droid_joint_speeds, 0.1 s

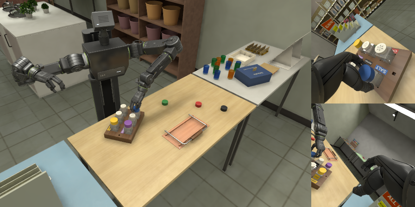R joints 141 104 -103 115 121 -65 -21, 400 -365 353, 38 32 -87, 67 55 50, 55, tips 12 6 104, 20 73 105, 5 73 105, -8 34 55, -18 33 50. L joints 115 37 -125 121 88 -28 16, 433 37 107, 0 2 -100, -39 92 2, 54, tips 13 -6 105, 20 -72 105, 5 -72 105, -9 -34 55, -18 -33 50. Torso joints 655. Base. Camera 1409 -392 970, -68 40 -61, 49 87 2

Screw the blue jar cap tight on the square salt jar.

[0.00, 0.00, 0.00, 0.00, 0.00, 0.00, -0.01, 0.33, 0.000, 0.000, 0.000, 0.000, 0.000, 0.000, 0.000, 0.000, 0.000, 0.000, 0.000, 0.000, 0.000, 0.000, 0.000, -0.23, -0.10, 0.33, 0.30, -1.02, -1.13, 2.16, 0.33, 0.000, 0.000, 0.000, 0.000, 0.000, 0.000, 0.000, 0.000, 0.000, 0.000, 0.000, 0.000, 0.000, 0.000, 0.000, 0.000, 0.000, 0.000, 0.00]
